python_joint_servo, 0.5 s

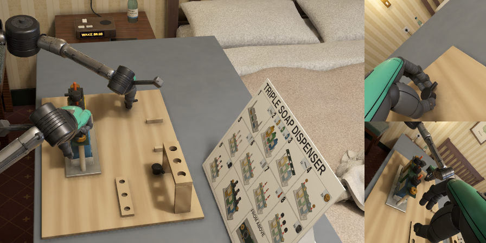R joints 89 78 -57 107 131 -72 -53, 472 -233 204, 13 25 -96, 16 95 27, 33, tips 14 23 125, 23 71 126, 6 71 125, -10 41 66, -21 39 59. L joints 101 11 -99 56 50 -111 121, 658 189 35, 5 25 -97, -15 -95 -26, 18, tips 15 -30 124, 23 -61 125, 6 -63 125, -10 -42 56, -22 -42 51. Torso joints 170. Base. Camera 483 -1174 902, 20 80 -56, 98 -22 4
right.servo_j([1.550, 1.370, -0.998, 1.862, 2.291, -1.254, -0.926])
right.gripper.move(0.033)
right.move_thumb(0.014, 0.023, 0.125)
right.move_index(0.023, 0.071, 0.126)
right.move_middle(0.006, 0.071, 0.125)
right.move_ring(-0.010, 0.041, 0.066)
right.move_little(-0.021, 0.039, 0.059)
left.servo_j([1.758, 0.195, -1.724, 0.974, 0.871, -1.930, 2.106])
left.gripper.move(0.018)
left.move_thumb(0.015, -0.030, 0.124)
left.move_index(0.023, -0.061, 0.125)
left.move_middle(0.006, -0.063, 0.125)
left.move_ring(-0.010, -0.042, 0.056)
left.move_little(-0.022, -0.042, 0.051)
torso.move(0.170)
base.move(0.000, 0.000, 0.000)

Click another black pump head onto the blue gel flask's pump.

right.servo_j([1.553, 1.370, -0.995, 1.862, 2.291, -1.256, -0.923])
right.move_thumb(0.015, 0.023, 0.125)
right.move_ring(-0.010, 0.040, 0.065)
right.move_little(-0.021, 0.039, 0.060)
left.servo_j([1.799, 0.212, -1.761, 1.023, 0.907, -1.930, 2.105])
left.gripper.move(0.003)
left.move_thumb(0.015, -0.043, 0.121)
left.move_index(0.023, -0.056, 0.124)
left.move_middle(0.006, -0.055, 0.122)
left.move_ring(-0.011, -0.043, 0.055)
left.move_little(-0.021, -0.041, 0.051)
torso.move(0.168)
